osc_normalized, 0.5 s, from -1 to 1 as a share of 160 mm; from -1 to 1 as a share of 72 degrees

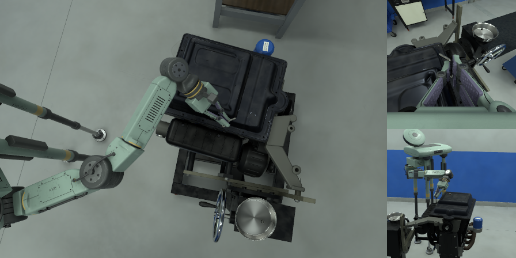R 388 735 1035, 76 26 -59, 32 -95 0, 4. Camera 476 552 1885, -14 9 -99, 56 83 0

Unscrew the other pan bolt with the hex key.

[0.001, -0.006, -0.030, -0.003, -0.007, -0.001, 1.00]
